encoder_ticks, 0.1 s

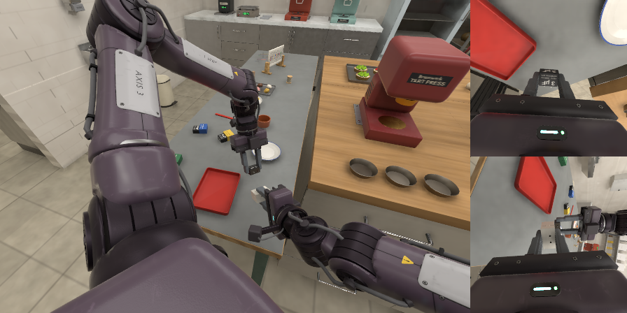R joints 102 -6 -118 103 -3 -23 -160, 342 309 103, 18 86 -48, 10 47 88, 24. L joints -23 125 -10 98 -41 50 18, 405 433 72, -7 -40 -92, 99 -16 0, 37. Torso joints 691. Camera 100 74 557, 40 61 -68, 84 -55 0
3211,1974,700,3225,2018,1782,230,24,1787,3471,1935,3163,1580,2612,2256,37,691

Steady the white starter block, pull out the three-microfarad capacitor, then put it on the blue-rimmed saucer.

3211,1975,700,3226,2019,1781,229,0,1676,3529,2018,3062,1578,2569,2321,21,691
